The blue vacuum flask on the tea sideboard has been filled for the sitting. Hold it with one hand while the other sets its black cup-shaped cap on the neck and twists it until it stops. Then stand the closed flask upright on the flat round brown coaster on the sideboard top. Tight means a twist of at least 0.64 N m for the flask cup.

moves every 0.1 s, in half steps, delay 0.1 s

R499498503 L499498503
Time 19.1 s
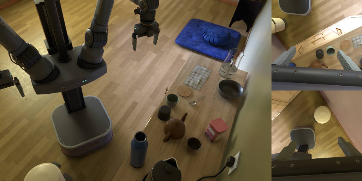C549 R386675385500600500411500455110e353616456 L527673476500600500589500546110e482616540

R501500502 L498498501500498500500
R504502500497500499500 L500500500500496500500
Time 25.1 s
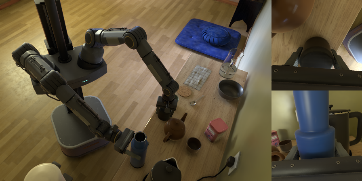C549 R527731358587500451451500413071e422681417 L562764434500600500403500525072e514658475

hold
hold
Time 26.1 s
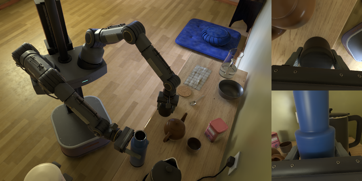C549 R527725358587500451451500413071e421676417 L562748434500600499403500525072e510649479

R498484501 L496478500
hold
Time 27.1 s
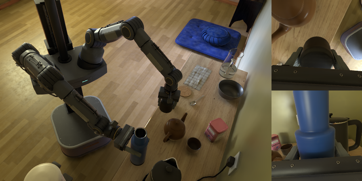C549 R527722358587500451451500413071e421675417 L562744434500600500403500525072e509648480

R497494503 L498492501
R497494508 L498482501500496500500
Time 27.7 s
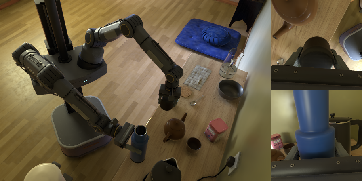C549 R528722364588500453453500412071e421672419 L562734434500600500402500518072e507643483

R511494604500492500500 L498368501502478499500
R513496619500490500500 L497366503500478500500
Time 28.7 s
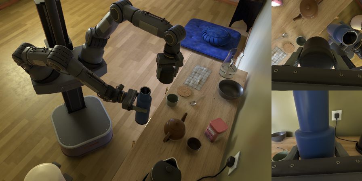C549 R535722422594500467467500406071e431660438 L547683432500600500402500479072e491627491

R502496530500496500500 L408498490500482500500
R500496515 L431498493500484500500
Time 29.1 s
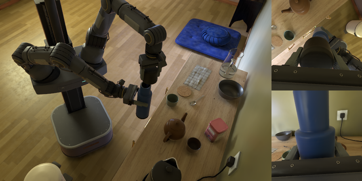C549 R536722427595500469469500405071e432660439 L530683430500600500406501467072e484622495

hold
hold
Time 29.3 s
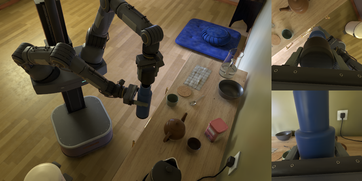C549 R536722428595500469469500405071e432660439 L529683430500600500406500466072e484622495

L496498500
hold
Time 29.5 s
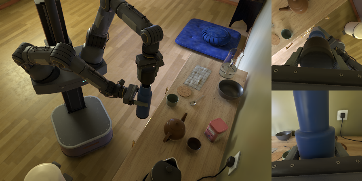C549 R536722428595500469469500405071e432660439 L529683430500600500406500466072e484622495

hold
hold
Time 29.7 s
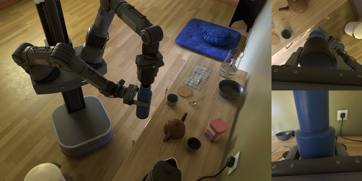C549 R536722427595500469469500405071e432660439 L529683430500600500406500466072e484622495

L496506502
L496516502
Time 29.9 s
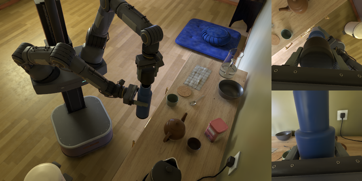C549 R536722427595500469469500405071e432660439 L529683430500600500406500466072e484622495

L496530502
L496540502
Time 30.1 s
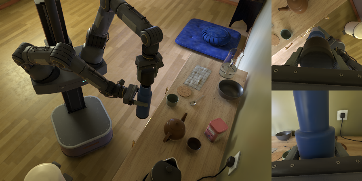C549 R536722427595500469469500405071e432660439 L529686430500600500406500466072e484622495

L495540502
L496530502
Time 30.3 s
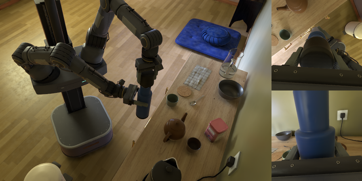C549 R536722427595500469469500405071e432660439 L529690430500600500406500466072e484622495

L496516502
L496508502
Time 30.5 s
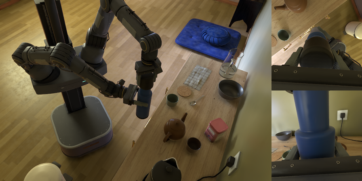C549 R536722427595500469469500405071e432660439 L529693430500600500406500466072e484622494

hold
hold
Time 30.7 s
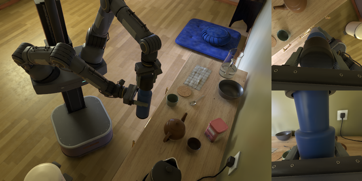C549 R536722427595500469469500405071e432660439 L529694430500600500406500466072e484622494

hold
L496512502
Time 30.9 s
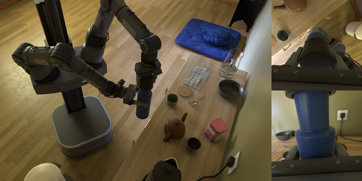C549 R536722427595500469469500405071e432660439 L529694430500600500406500466072e484622494

L496530502
L498548501
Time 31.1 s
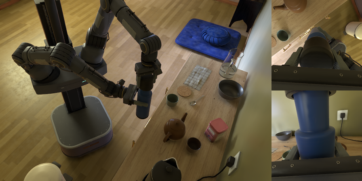C549 R536722428595500469469500405071e432660439 L529696430500600500406500466072e485622494

L498552501
L496538502
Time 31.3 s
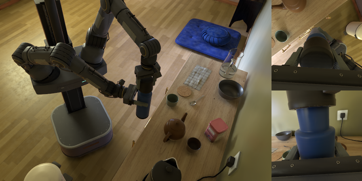C549 R536722427595500469469500405071e432660439 L529702430500600500406500466072e485623493

L496520500500502500500
L496506500500512500500
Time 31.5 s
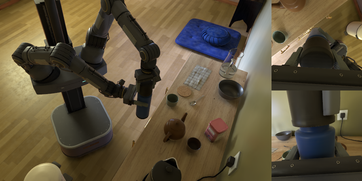C549 R536722427595500469469500405071e432660439 L529706430500600500406500466072e485624492

R499492503 L496502502500530500500
R499490503500498500500 L496500502500562500500
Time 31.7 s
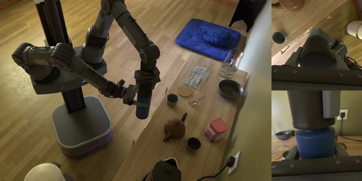C549 R536723427595500469469500405071e432660439 L529706430500600500404500472072e486624492

R499492503500496500500 L496500502500592500500
R499492503500492500500 L496502500500608500500
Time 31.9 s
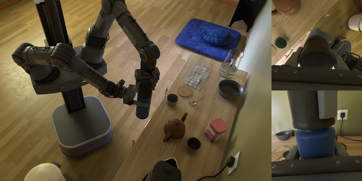C549 R536723428595500470470500405071e432660439 L529706430500600500400500498072e488624493

R497494503500492500500 L496502500500612500500
R497492503500492500500 L496500500500612500500
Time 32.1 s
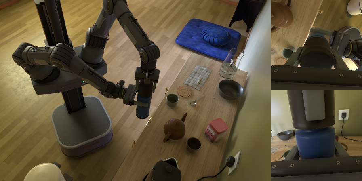C549 R536723428596500473473500404071e431661437 L529706430500600500407500536072e490624494

R500492504500490500500 L496500502500614500500
R500494504498490501500 L496500502498614501500
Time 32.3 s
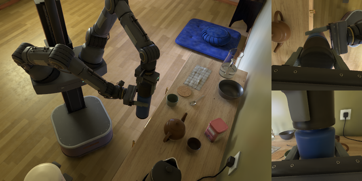C549 R536722428597500476476501403071e431661436 L529706430500600501429500571072e491625496

R497494503498490501500 L496502502498612501500
R497494503500490500500 L496502502500612500500
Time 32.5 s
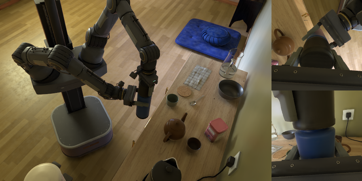C549 R536722428598500479479500402071e430661435 L529706430500600500463500593072e493625497

R498494505500490500500 L496500502499616498500
R499494503500492500500 L496500502499614498500
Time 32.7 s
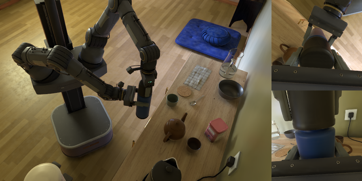C549 R536722429599500483483500401071e429661434 L529706430500600500503500600072e495625498

R499494503501492502500 L496500500500612500500
R497496503501492502500 L496500500500612500500
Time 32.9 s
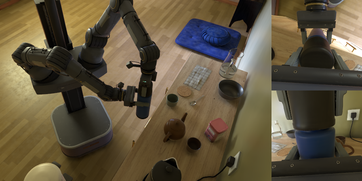C549 R536722429599499486486500401071e429661433 L529706430500600500543500590072e497626499

R497496503501490502500 L496500500500614500500
R500496504500490500500 L496500502499614498500e524510509
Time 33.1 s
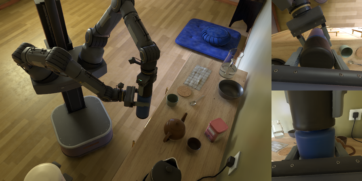C549 R536722429599500489489500401071e428661432 L529706430500600500575500566072e499627500

R499494503500490500500 L496500502497614499500
R497496503501490502500 L496500502498614501500
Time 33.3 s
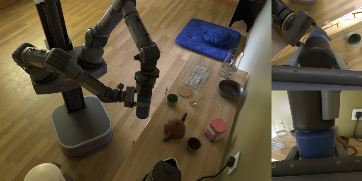C549 R536722429600499493493500400071e428662431 L529706430500600500596500529072e501628501

R497494503501492502500 L496498500500610500500
R497496503503492501500 L496500500500614500500
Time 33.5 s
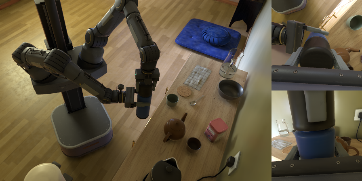C549 R536722430600500497497500400071e427662430 L529706430500600500599500489072e503629502

R497496503500490500500 L496500502498610501500
R497496503500490500500 L496500502498612501500
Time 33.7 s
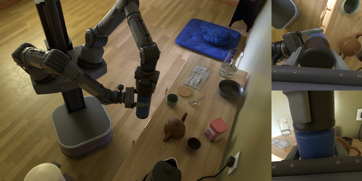C549 R536722430600500500500500400071e426663429 L529706430500600501587501450072e504630503

R497494503500490500500 L496498502497614499500
R497496503502492499500 L496498500500614500500
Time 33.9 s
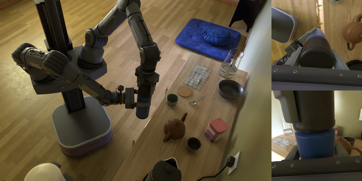C549 R536722430600500504504500400071e426663428 L529706430500600500559500419072e506630504

R497496503502492499500 L497498499500610500500
R497496503500490500500 L497498499498612501500
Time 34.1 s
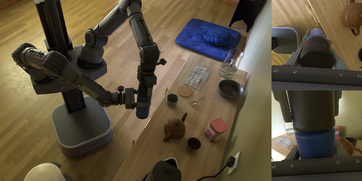C549 R536722431600500507507500400071e425663427 L529706430500600501523501403072e507631504

R497496503500490500500 L498498501498610501500
R497496503500494500500 L496498502498602501500
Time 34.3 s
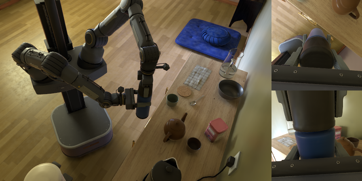C549 R536722431599500511511500401071e425664427 L529706430500600500482500402072e509632505

R497496503500496500500 L496498502500592500500
L496498502498572501500
